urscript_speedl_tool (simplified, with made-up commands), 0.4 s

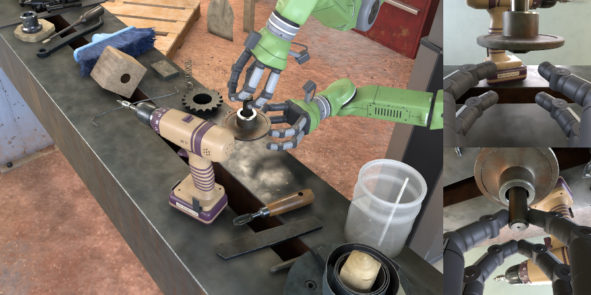R 39 543 774, -45 88 -14, 30 0 -95, 13, tips 18 -13 146, 18 16 146, -18 5 145, -18 -5 145. L 95 660 804, -82 -3 -58, -58 2 82, 41, tips 19 29 147, 18 -29 146, -18 -29 147, -18 29 147. Camera 1627, 0 66 75, 100 0 0

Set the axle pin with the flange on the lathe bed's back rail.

right: speedl(in_tool([-0.092, -0.100, 0.072, -0.05, 0.00, -0.11]), a=5)
right: rq_move(255)
right: set_thumb([0.000, 0.000, 0.000])
right: set_index([0.000, 0.000, 0.000])
right: set_middle([0.000, 0.000, 0.000])
right: set_ring([0.000, 0.000, 0.000])
left: speedl(in_tool([0.001, 0.001, -0.040, 0.00, 0.00, 0.00]), a=5)
left: rq_move(171)
left: set_thumb([0.000, 0.000, 0.000])
left: set_index([0.000, 0.000, 0.000])
left: set_middle([0.000, 0.000, 0.000])
left: set_ring([0.000, 0.000, 0.000])
